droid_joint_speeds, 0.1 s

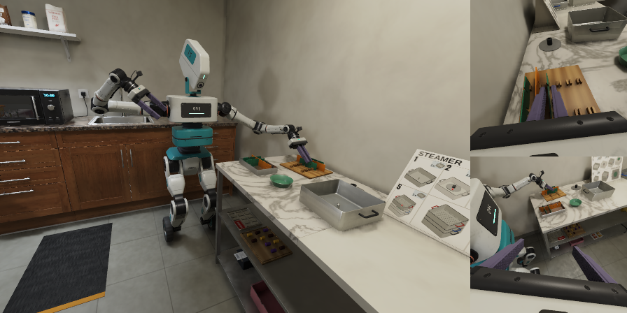R joints 73 95 -35 119 -36 83 -21, 314 -248 320, 19 73 -66, 89 -41 -20, 128. L joints 24 60 -7 78 -119 50 -3, 622 580 55, 77 7 -63, 8 -100 -1, 16. Torso joints 285. Base. Camera 1523 -412 466, -84 44 -31, 45 89 5

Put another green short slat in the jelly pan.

[0.00, 0.00, 0.00, 0.00, 0.00, 0.00, 0.00, 0.00, 0.00, 0.00, 0.00, 0.00, 0.00, 0.00, 0.00, 1.00, 0.000, 0.000, 0.000, 0.00]
